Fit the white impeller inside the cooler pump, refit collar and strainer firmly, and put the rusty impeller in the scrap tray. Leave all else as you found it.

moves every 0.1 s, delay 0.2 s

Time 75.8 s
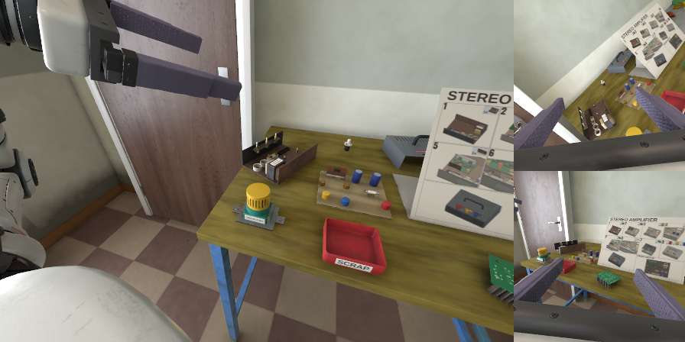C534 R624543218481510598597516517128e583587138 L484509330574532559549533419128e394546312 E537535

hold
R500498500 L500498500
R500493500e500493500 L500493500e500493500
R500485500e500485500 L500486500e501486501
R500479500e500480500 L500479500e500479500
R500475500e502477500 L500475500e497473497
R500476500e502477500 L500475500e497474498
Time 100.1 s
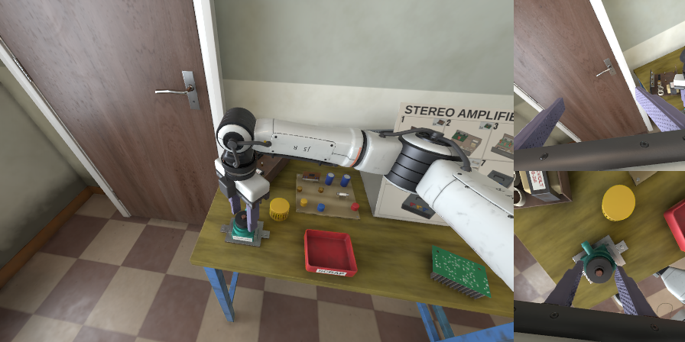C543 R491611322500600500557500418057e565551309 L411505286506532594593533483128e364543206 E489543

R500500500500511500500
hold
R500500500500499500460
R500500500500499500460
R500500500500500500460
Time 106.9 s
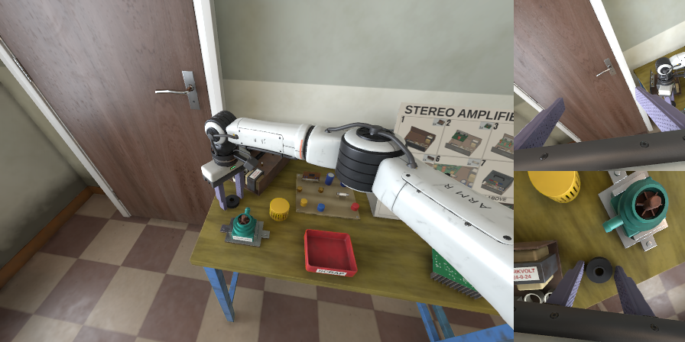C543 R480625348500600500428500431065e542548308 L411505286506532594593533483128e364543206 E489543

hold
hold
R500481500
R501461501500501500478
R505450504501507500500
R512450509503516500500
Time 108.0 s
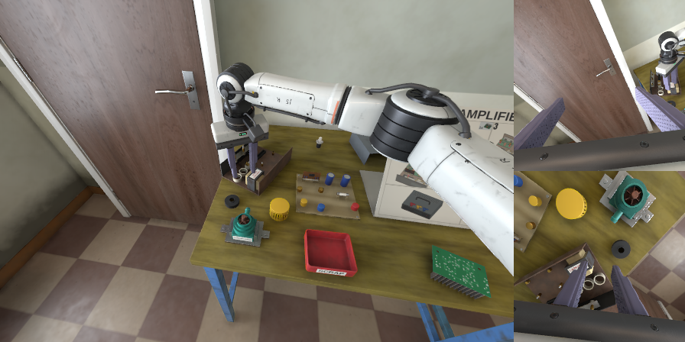C543 R492600358500599512403503478044e554535310 L411505286506532594593533483128e364543206 E489543

R538491530512549511500 L501502502500500500460
R539494531512548513500 L511513510498503499460
R538495531512548515500 L521525520496507498460
R538497531512547517500 L528534528495510497460
R538498530512546518500 L532539531495511496460
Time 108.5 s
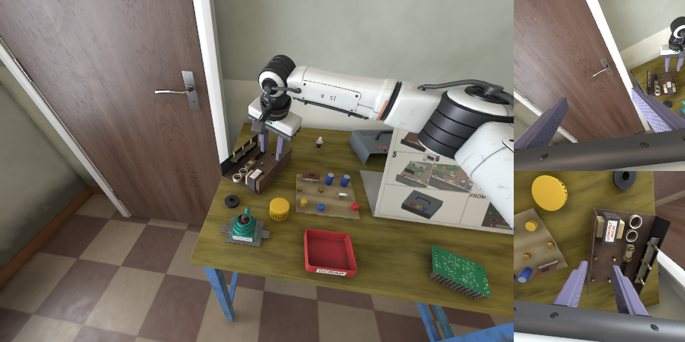C543 R513596375502595533426480564044e572534310 L414509289509534594593532479104e364544207 E489543

R537500528511544520500 L534540531494511497469
R534500527512541520500 L534538528494511497500
R527500521509530516500 L526529520496508498500
R516500513506518511500 L514519511498505498500e500488496
R511500509504513508500 L509512506498504499500e500534531
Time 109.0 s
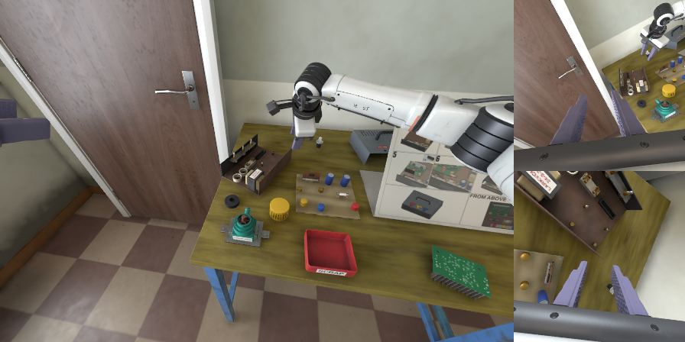C543 R533595390504586550505450586044e585538306 L431530305529543585588523459044e364541205 E489543

R509501508504512507500 L511512507498504499500e502541540
R510501509504511507500 L513512508498504500500e503521527
R511501508504511507500 L512512506498503500500
R511500508503511507500 L510511505498503500500
R516501513505518512500 L516520508497505499500
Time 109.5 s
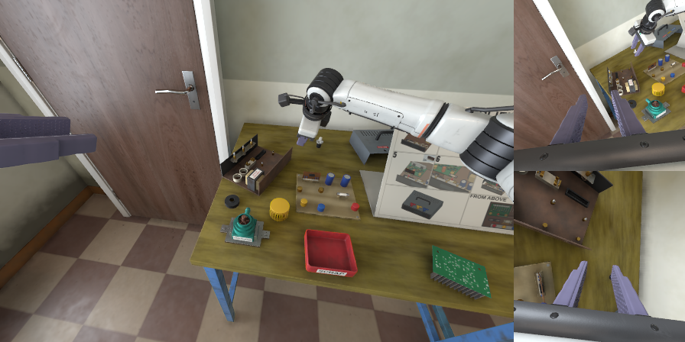C543 R540595395504583556534446577044e589541304 L438537309536546581585520451044e364548214 E489543

R528502522510529521500 L529534513495508499500
R537503528513536528500 L539544514493511499500
R539503530514538532500 L542546512492512499500
R538504530514537534500 L541546509492512500500
R537508530514534535500 L542546507493512500500
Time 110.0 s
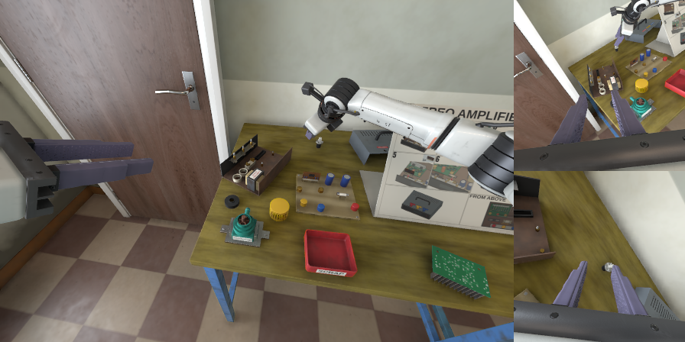C543 R554596406505574567582459539044e594546301 L452554315548552571577513438044e369559227 E489543

R531517523511526528500 L542547505493512501500
R516527511506514514500 L541547504493512501500
R503525503503504504500 L540547504493511502500
R499512501501501501500 L539548504493511502500
R500502500500500500500 L531544503495509502500
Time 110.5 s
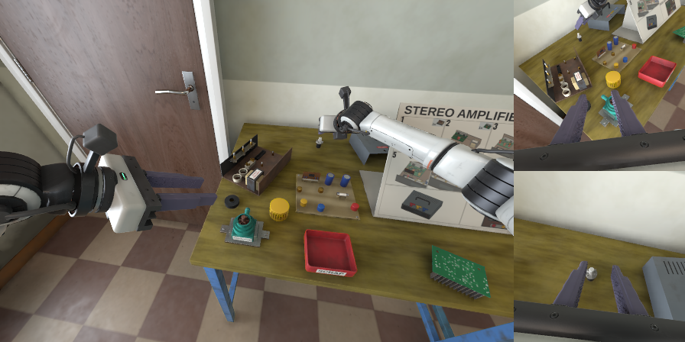C543 R568606417507564576600500492044e596556298 L475580318561561550560504420044e381573242 E489543

L516538501497504501500
L504527500499501500500
L500512500
hold
L500499500
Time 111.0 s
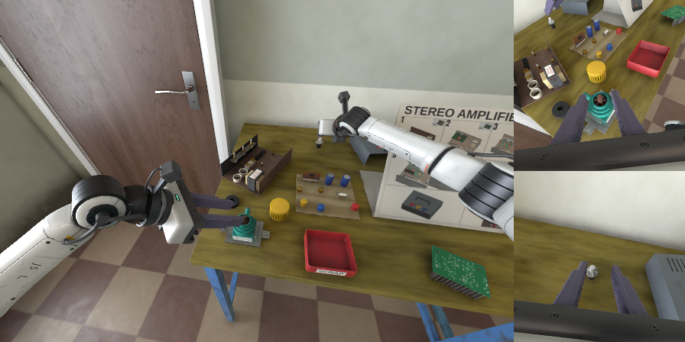C543 R568607417506564577600500492044e596557298 L487600319565566539551500414044e391582246 E489543

hold
hold
hold
L500499501
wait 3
L506507503
L511514507
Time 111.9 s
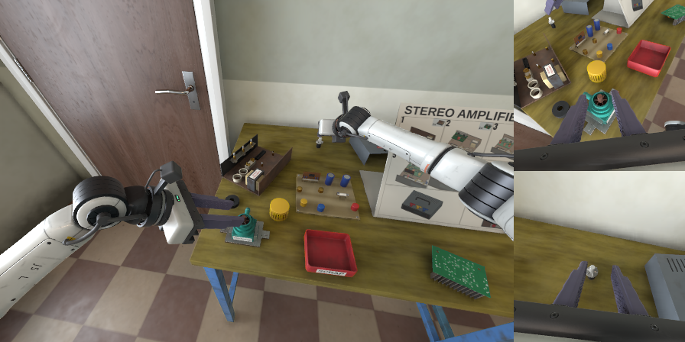C543 R568607417507564577600500492044e596557298 L486600320565566539552500414044e391582246 E489543

L512515508
L510513506
R500500500 L507510504
L505507503
L502504502
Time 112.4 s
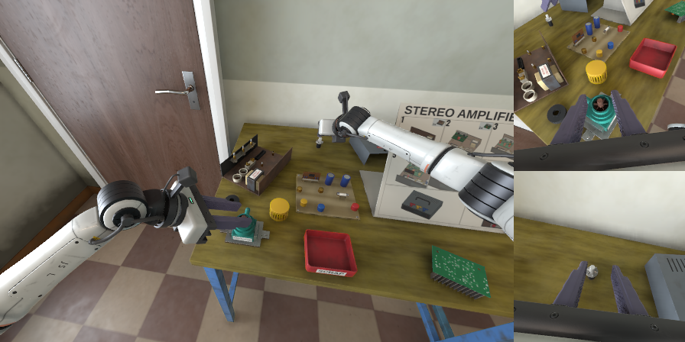C543 R568607417507564577600500492044e596557298 L491606323565566539551500414044e395585248 E489543

hold
hold
L500500500500500500460
L500500500500500500460
L500500500500500500460
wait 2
L500500500500500500477
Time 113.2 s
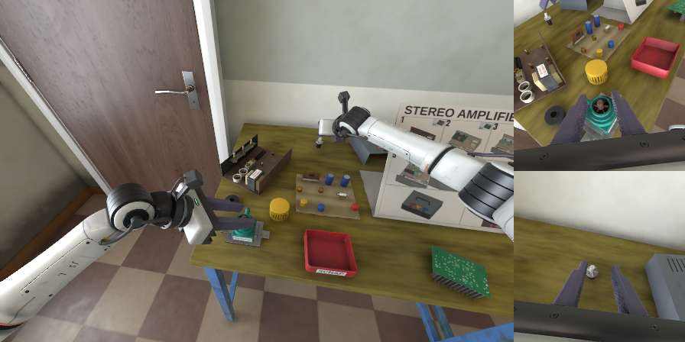C543 R568607417506564577600500492044e596557298 L493608324565566539552500414044e396586248 E489543

hold
hold
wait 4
L500493500
L500485500
L500473500
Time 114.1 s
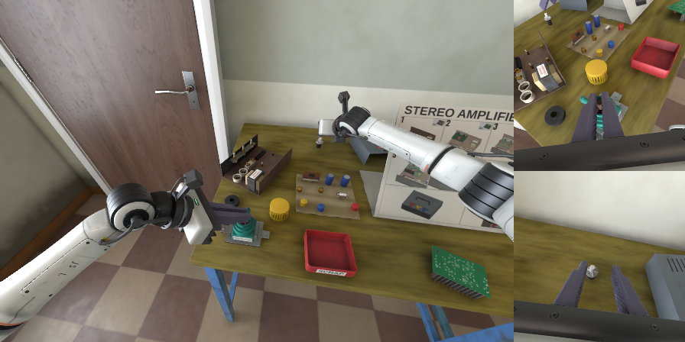C543 R568607417507564577600500492044e596557298 L492608323565566539552500414010e396586248 E489543

L498464500500499500500
L486462503500494500500
L473469506500489500500
L463481509500485500500
L458491510500482500500
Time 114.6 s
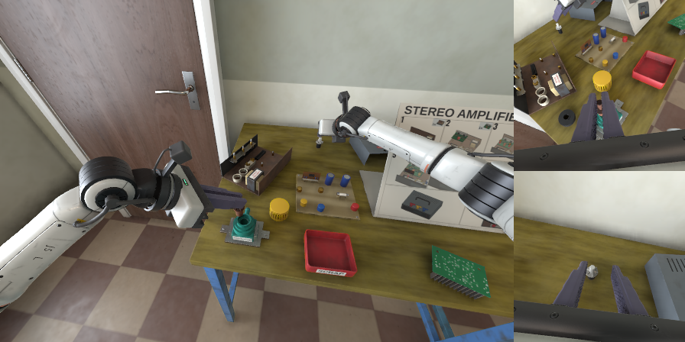C543 R568607418506564577600500492044e596557298 L488592324562566543557500418010e395580253 E489543

L456495510500481500500
L455495510500481500500
L455495510500481500500
L456495510500481500500
L455495510500482501500
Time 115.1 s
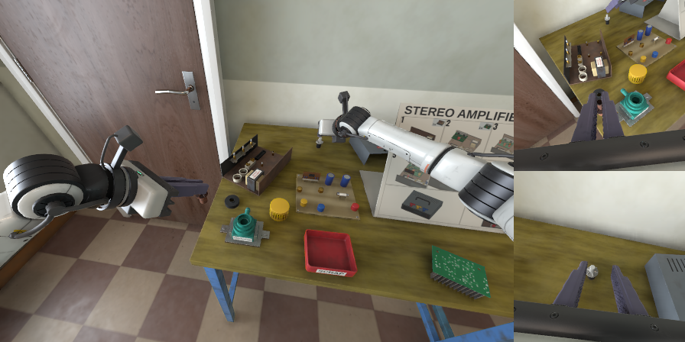C543 R568607417506564577600500492044e596557298 L465586330544566561581500442010e386577245 E489543

L455495509500482501500
L455495508500481500500
L455495508500481500500
L455495508500481500500
L456495508500481500500
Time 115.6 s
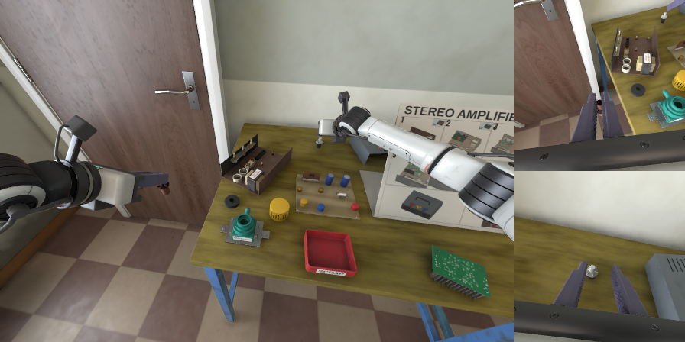C543 R568607417506564577600500492044e596557298 L440583335520566573596500474010e380574238 E489543

L462496506500484501500
L471496505500488501500
L484497503500493500500
hold
hold
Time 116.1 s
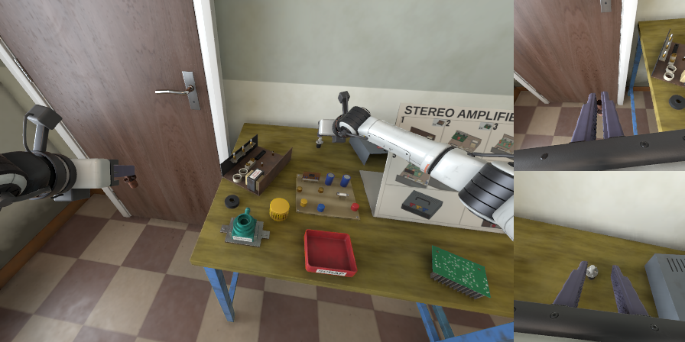C543 R568607417507564577600500492044e596557298 L420581338498566575600500502010e378572237 E489543

hold
hold
hold
L501501500
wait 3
R495507507
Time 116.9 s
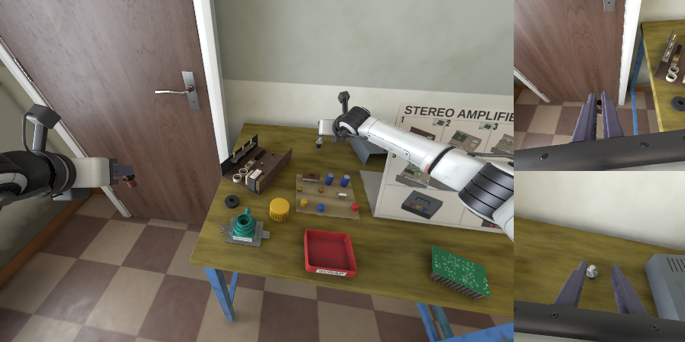C543 R568607417507564577600500492044e596557298 L420581338498566575600500503010e378572237 E489543

R491514513
R492514513
R498511511 L500500500
R500509509
R500508508
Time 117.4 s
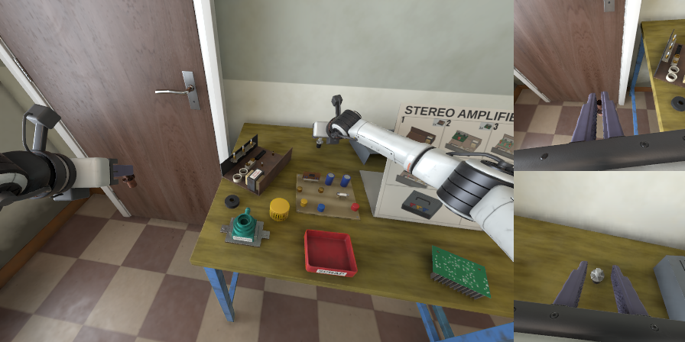C543 R565612422506564577600500492044e589559301 L420581338498566575600500503010e378572237 E489543

hold
R501501501
hold
R501500500500500500460
R500500500500500500460
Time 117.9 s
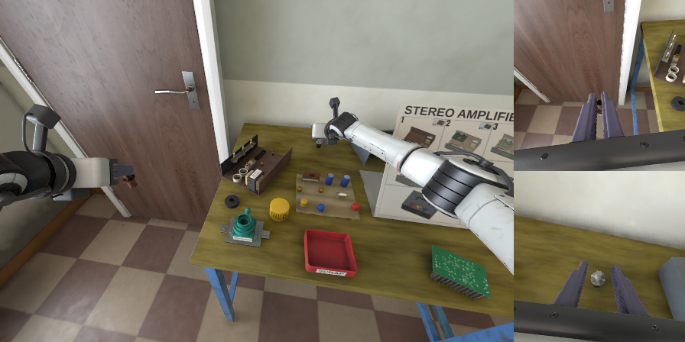C543 R565615425506564577600500492044e584559303 L420581338498566575600500503010e378572237 E489543

R500500500500500500460
hold
R500500500500500500460
R500500500500500500480
hold
hold
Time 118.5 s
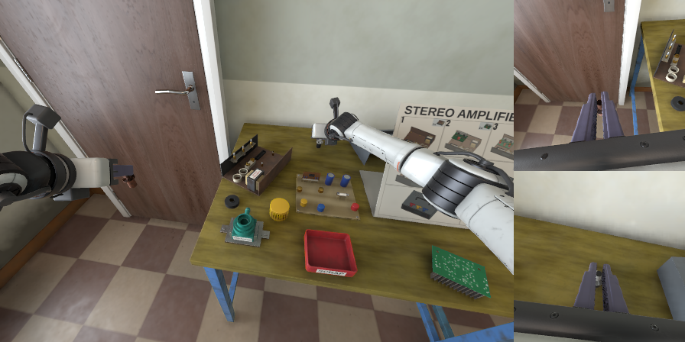C543 R566615425506564577600500492010e584559302 L420581338498566575600500503010e378572237 E489543

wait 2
R500484500
R499468499
R497456496500499500500
R493456490500498500500
R483468477500494500500
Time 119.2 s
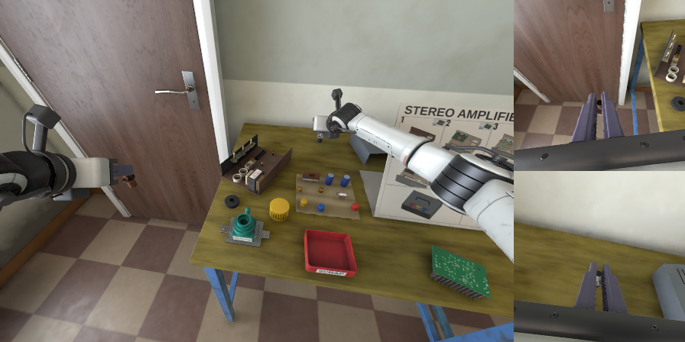C543 R565606424506564577600500492010e586557303 L420581338498566575600500503010e378572237 E489543

R473483465500491500500
R469494459500490500500
R467499458499489501500
R467502457499489501500e520499487
R467502457499489500500
